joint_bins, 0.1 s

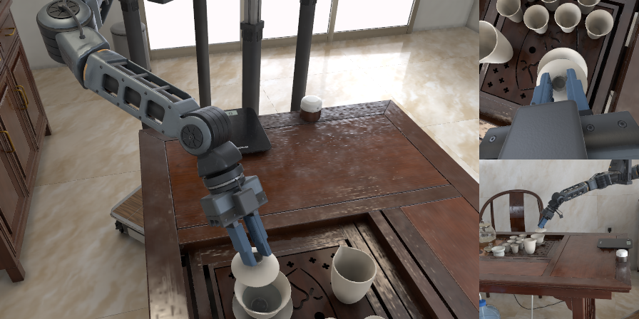R joints -22 76 -97 65 -116 44 -155, 742 659 107, 20 57 -80, 95 -31 2, 23. Torso joints 345. Camera 1133 871 655, -67 -42 -62, -53 85 0

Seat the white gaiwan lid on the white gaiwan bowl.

128 128 128 127 129 128 127 52 128
